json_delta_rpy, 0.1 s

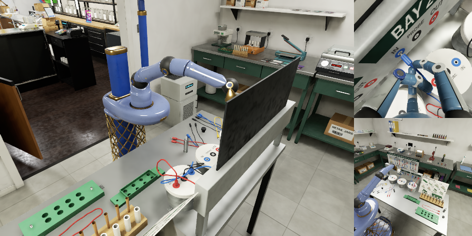R 790 -57 203, 48 -32 -82, -87 -28 -40, 15, tips 0 28 102, 8 3 143, -9 3 143. Base. Camera 1103 -832 794, -56 65 -51, 75 66 2

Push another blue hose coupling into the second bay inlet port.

{"arm": {"position": {"x": 0.5, "y": 0.0, "z": 0.4}, "rotation": {"roll": 0.5, "pitch": -2.7, "yaw": 0.6}, "grip": 0.00}}
